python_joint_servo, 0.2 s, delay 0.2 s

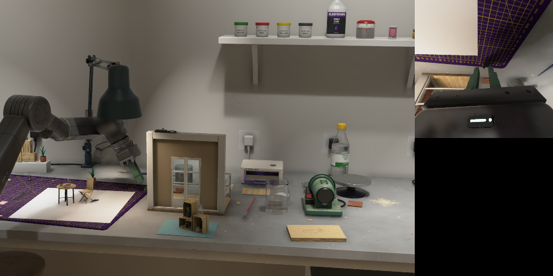R joints 7 60 39 -25 72 74, 775 -237 46, 11 -42 -90, 97 26 0, 20. Torso joints 237. Base. Camera -1122 -943 624, 95 23 -21, 24 -97 1
arm.servo_j([0.120, 1.046, 0.681, -0.443, 1.261, 1.291])
arm.gripper.move(0.020)
torso.move(0.237)
base.move(0.000, 0.000, 0.000)

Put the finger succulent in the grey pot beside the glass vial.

arm.servo_j([0.121, 1.048, 0.684, -0.443, 1.256, 1.291])
